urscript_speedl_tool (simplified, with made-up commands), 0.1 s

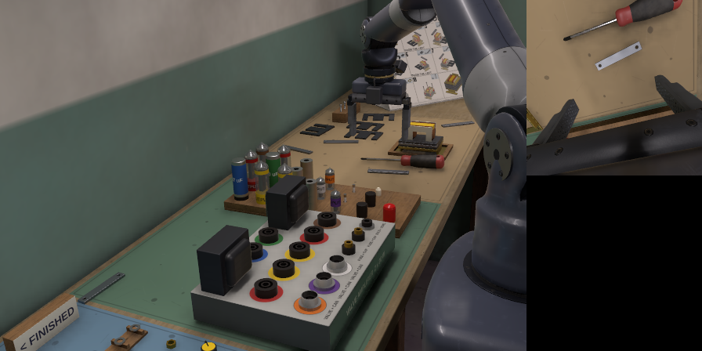R 235 419 1279, 0 100 0, 89 0 -45, 110. Base. Camera 1329, -2 37 93, 100 7 0

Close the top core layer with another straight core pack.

speedl(in_tool([-0.002, -0.005, -0.061, 0.00, 0.00, 0.00]), a=5)
rq_move(0)
set_base([0.000, 0.000, 0.00])
